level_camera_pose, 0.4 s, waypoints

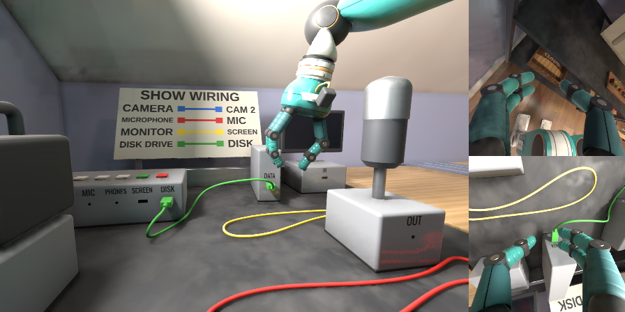R 109 57 403, -19 97 12, -98 -18 -12, 35, tips 0 -27 146, 12 26 147, -12 26 147. L -272 390 -39, -7 72 70, 73 -44 52, 40, tips 0 29 145, 12 -28 146, -12 -28 146. Base. Camera 937, 0 12 99, 100 0 0
R527514351481597512402482488035t500500500i500500500m500500500 L432598240493572570573456552040t500500500i500500500m500500500 B500500500

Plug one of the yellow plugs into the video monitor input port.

R539516350493595532406483529027t500507498i500495499m500495498 L432598240493572570574457552040t500500499i500501500
